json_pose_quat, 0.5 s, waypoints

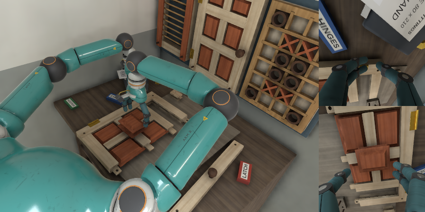R 449 -52 114, 1 2 -100, 47 88 2, 97, tips 0 -58 145, 12 56 147, -12 56 147. L 676 34 70, 9 -27 -96, 91 -37 19, 18, tips 0 18 146, 12 -17 147, -12 -17 147. Base. Camera -165 -346 742, 72 24 -65, 36 -93 6
{"right": {"position": [0.449, -0.052, 0.114], "rotation": [0.003, 0.243, 0.970, 0.010], "gripper": 0.097, "thumb": [0.000, -0.058, 0.145], "index": [0.012, 0.056, 0.147], "middle": [-0.012, 0.056, 0.147]}, "left": {"position": [0.676, 0.034, 0.070], "rotation": [0.140, 0.828, 0.542, -0.036], "gripper": 0.018, "thumb": [0.000, 0.018, 0.146], "index": [0.012, -0.017, 0.147], "middle": [-0.012, -0.017, 0.147]}, "base": [0.000, 0.000, 0.000]}

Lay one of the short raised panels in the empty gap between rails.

{"right": {"position": [0.435, -0.039, 0.113], "rotation": [0.002, 0.226, 0.974, -0.007]}, "left": {"thumb": [0.000, 0.018, 0.145], "index": [0.012, -0.018, 0.147], "middle": [-0.012, -0.018, 0.147]}}
